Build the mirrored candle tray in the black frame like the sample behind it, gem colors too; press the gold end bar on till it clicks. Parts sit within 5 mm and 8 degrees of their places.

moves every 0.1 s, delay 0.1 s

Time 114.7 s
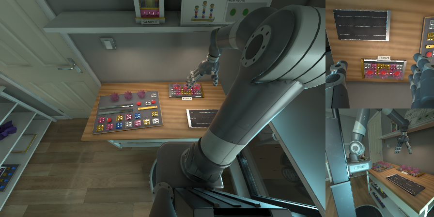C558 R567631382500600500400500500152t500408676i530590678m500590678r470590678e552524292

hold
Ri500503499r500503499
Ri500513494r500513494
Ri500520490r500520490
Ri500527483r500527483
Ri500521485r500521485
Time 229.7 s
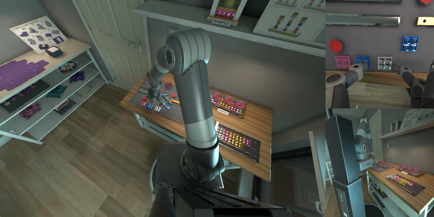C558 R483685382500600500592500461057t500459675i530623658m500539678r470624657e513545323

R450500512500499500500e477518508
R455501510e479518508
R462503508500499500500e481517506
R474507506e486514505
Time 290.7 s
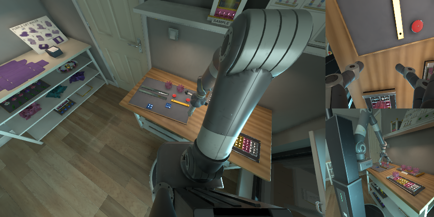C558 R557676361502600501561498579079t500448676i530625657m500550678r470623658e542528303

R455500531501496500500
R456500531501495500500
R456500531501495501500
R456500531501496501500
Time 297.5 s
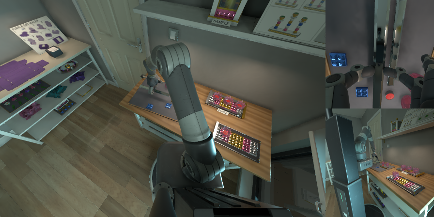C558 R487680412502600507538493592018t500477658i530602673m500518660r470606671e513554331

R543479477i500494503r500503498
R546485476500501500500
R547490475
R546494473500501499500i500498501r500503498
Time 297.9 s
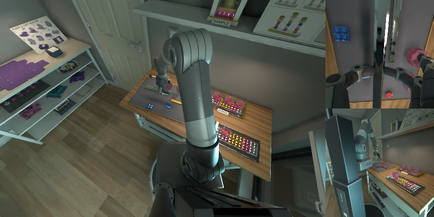C558 R507673401502600508539492592018t500477658i530597676m500518660r470606672e524541322

R546497472
R546498472500501499500
R546499471501501499500
R545500470
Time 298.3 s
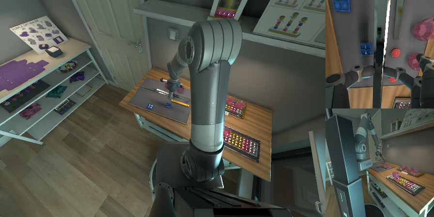C558 R528672389504599510540490591018t500477658i530596676m500518660r470606672e532533313

R544500469500501499500
R544499469
R543499468500501499500
R543500468
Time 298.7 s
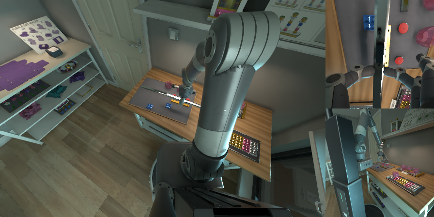C558 R548672375504599510541489591018t500477658i530596676m500518660r470606672e540528304

R542500467501501499500
R542500466
R541499465500501500500
R541499465500502500500
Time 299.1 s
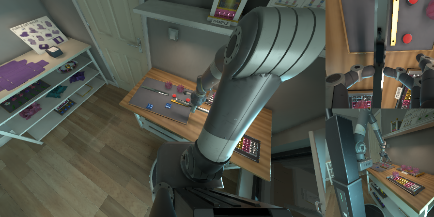C558 R567672360505599512542487590018t500477658i530596676m500518660r470606672e547524294

R540500465
R539500464500501499500
R539500463
R539500462500501499500
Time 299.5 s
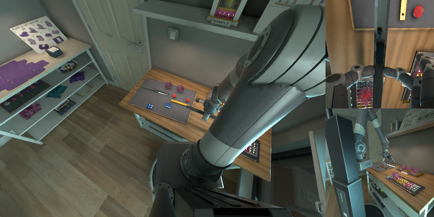C558 R584672344505599513543486589018t500477658i530596676m500518660r470606672e552522286

R539500462501501499500
R538500462501501499500
R537500461500501499500
R537500461500501499500
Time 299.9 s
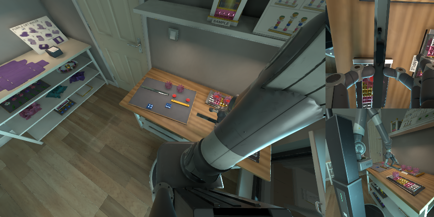C558 R602672327506599514544484588018t500477658i530596676m500518660r470606672e556522280

R537500460
R536501460500501499500
R535505460
R534511460500501499500
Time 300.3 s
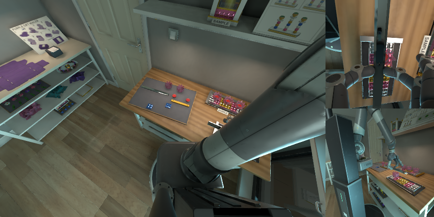C558 R618673309507599515545483588018t500477658i530596676m500518660r470606672e563522277

R532520463
R527527467500500499500
R519533476500501499500
R511534486501501499500
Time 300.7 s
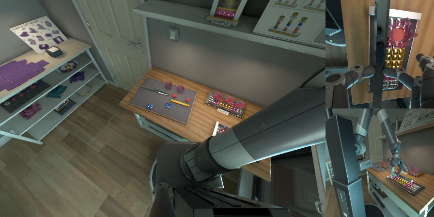C558 R630685295508598516546482587018t500477658i530596676m500518660r470606672e581528277

R504528494
R501520498
R500510501
R500502501500500499500
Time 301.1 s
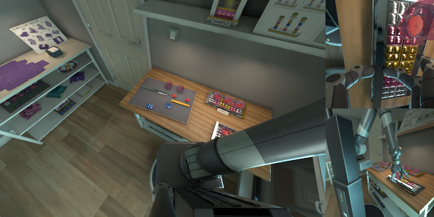C558 R631694293508598517546481587018t500477658i530596676m500518660r470606672e592534274

hold
R499499500
R500500500
R501506501
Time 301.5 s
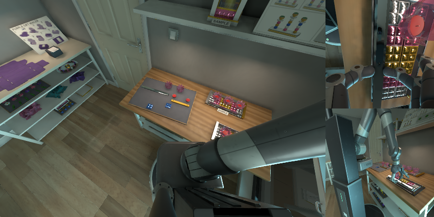C558 R631694293509598517546481587018t500477658i530596676m500518660r470606672e592534273

R502512501
R501513501
R500509500
R497504499
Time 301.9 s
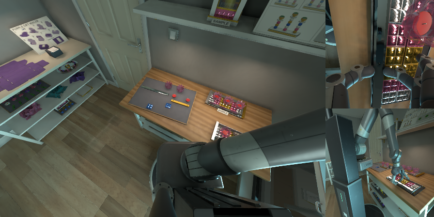C558 R632699293509598517546481587018t500477658i530596676m500518660r470606672e598537271

R496501499
R496500500
R496500501
hold
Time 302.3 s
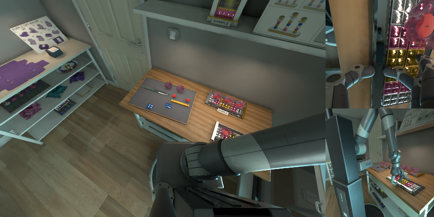C558 R631700293509598517546481587018t500477658i530596676m500518660r470606672e598537269

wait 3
Rt500504498m500494497r500501499
R498499500t500499500m500499500r500501500
Rt500498500m500501500r500501500
R499497500t500497500m500503500
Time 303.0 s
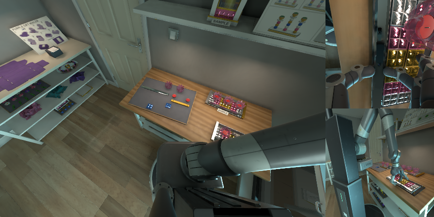C558 R630699293509598517546481587019t500476658i530596676m500519660r470605672e598537269

R500490500t500495500m500504500
R499481502i500511494m500506500r500507495
R494472508499500500500t500498500i500517491r500512492
R488468515i500519488r500509494e457480519
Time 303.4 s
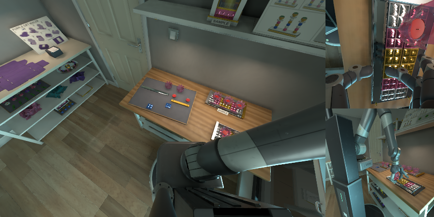C558 R629691295509598517546481587028t500472658i530605671m500524660r470610669e588531275

R480471526499499501500i500515489r500512491e458483511
R473477533i500512491e462487508
R470484538498499501500i500509493r500508493e469491510
R469490540r500505495
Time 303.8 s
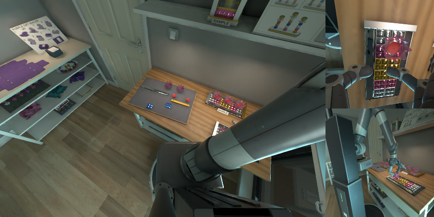C558 R618681309508599515545483588030t500472658i530622659m500525660r470621660e571525279

R468495540i500502498
R466497540500499501500r500502498
R465497541
R465499541499499501500
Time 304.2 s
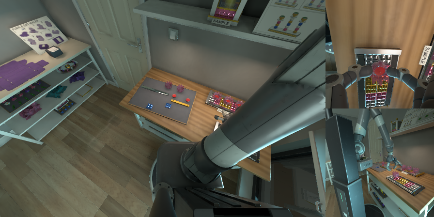C558 R603679326508599514544484588030t500472658i530624657m500525660r470624657e562524286

R465500541
R464500541500499501500
R463499539500499501500
R463499539500499501500
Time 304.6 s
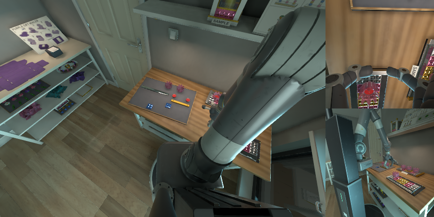C558 R587679344507599512543486589030t500472658i530624657m500525660r470625657e554525294

R463500539500499501500
R463500538499499501500
R462500537
R462500537500499501500
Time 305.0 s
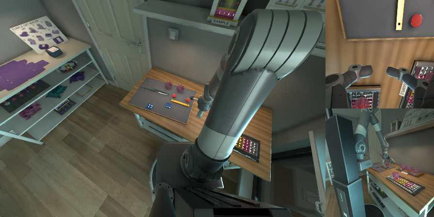C558 R570679361506599510543488590030t500472658i530624657m500525660r470625657e546528303

R462500537
R462500537500499501500
R461500536499499501500
R460499535
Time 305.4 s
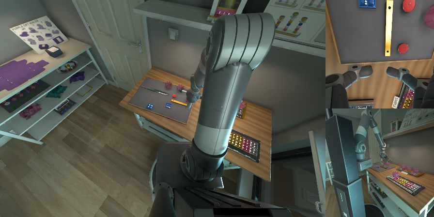C558 R552679378505599509542490590030t500472658i530624657m500525660r470624657e538532312

R460499535500499501500
R459500535500498501500
R459500534
R459500533500499501500
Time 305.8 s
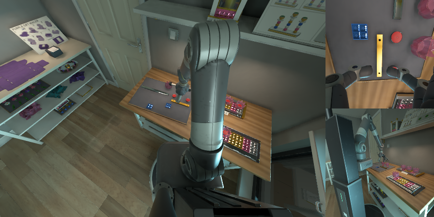C558 R534679393504600508540491591030t500472658i530624657m500525660r470625657e529538319

R458500533499499501500
R458500533
R458500532500499500500
R457500531
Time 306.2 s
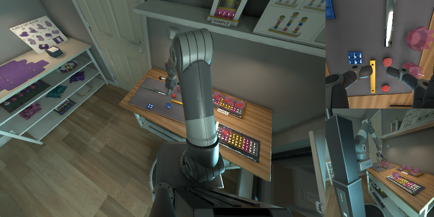C558 R515679407504600507539493592030t500472658i530624657m500525660r470624657e520547327

R457501531500499501500
R457503530
R457508529500499501500
R458513527
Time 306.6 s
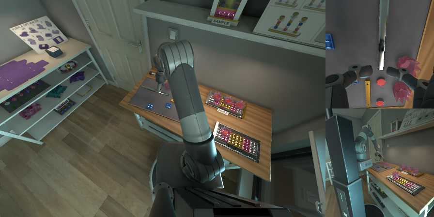C558 R495681421503600505538494592030t500472658i530624657m500525660r470624657e511559335

R465519522500499501500
R474524516500499501500
R485523510
R494519505
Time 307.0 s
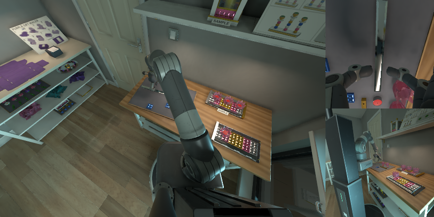C558 R483690428503600504537495593030t500472658i530624657m500525660r470624657e506573342

R499510501
R501503500
hold
hold
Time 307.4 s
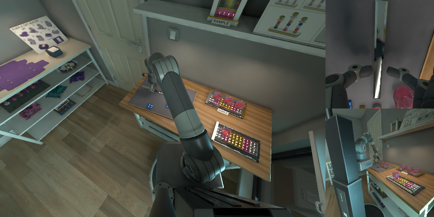C558 R483693429502600505537494593030t500472658i530624657m500525660r470624657e505575343

R500509500499499500500
R500517499
R501519499500500500500
R501515500
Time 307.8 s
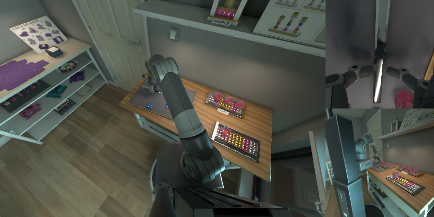C558 R483699428502600504536495593030t500472658i530624657m500525660r470624657e505578344

R501508500
hold
hold
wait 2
Rt500505500m500495500
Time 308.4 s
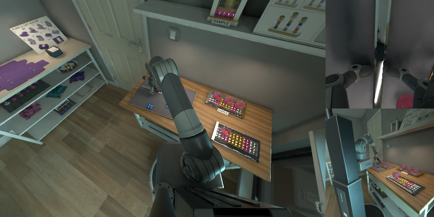C558 R483701429502600505536495593030t500472658i530624657m500525660r470624657e505579345

R500500500
Rt500505500m500495500
Rt500504500m500495500
Rt500498500m500495500
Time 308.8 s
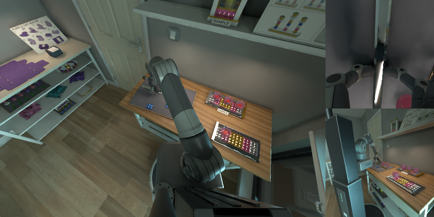C558 R483701429502600505536495593020t500477658i530624657m500520661r470624657e505579345

Rt500499499m500497498
Rt500501498i500496504m500495497r500496504
Ri500493506r500494505
R500499500t500504499m500496499r500493506
R500498500r500494505
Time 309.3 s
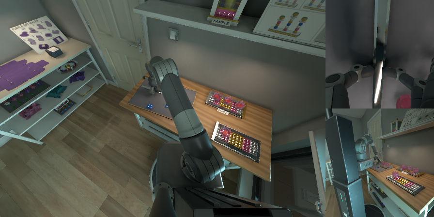C558 R483701429502600505536495593019t500476658i530619662m500518660r470619661e505579345

R500496500t500505499i500495504m500495498r500492506
R500492500t500505498i500494505m500493497
R501485500500503500500t500506497i500494505m500491496r500495504
R501476499500507500500i500497502r500494504
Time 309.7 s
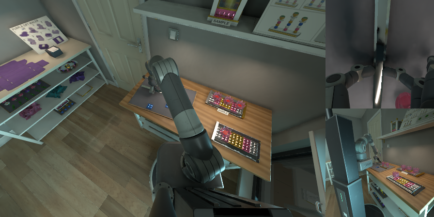C558 R483697429502600505538495592018t500477658i530613667m500518661r470612667e505577344

R505466496500513500500t500507497i500499500m500490495
R510457492501518500500m500489494r500497502
R519456487501521499500t500508496i500501499m500488494r500496502
R528460481500522499500
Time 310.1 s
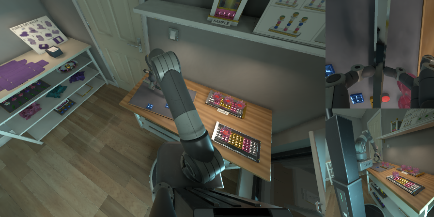C558 R488680425504600506560493580018t500477658i530607671m500518661r470607671e506564337

R536469477500522499500i500502498m500487494r500495503
R541477473500522499500r500494503
R544485471500523499500
R545491470499523499500
